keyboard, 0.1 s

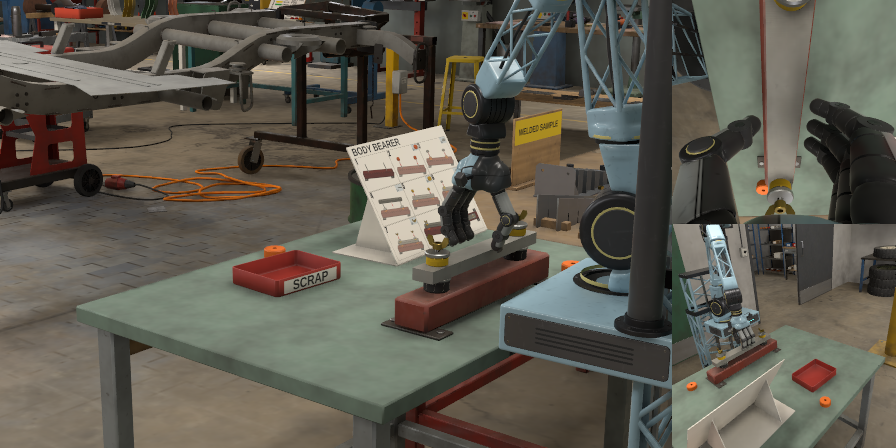R 297 583 2190, -3 100 2, -77 -3 64, 62, tips 0 -44 176, 30 42 178, 0 42 178, -30 42 178. Base. Camera 727, 0 25 97, 100 0 0

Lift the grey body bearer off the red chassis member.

> f8
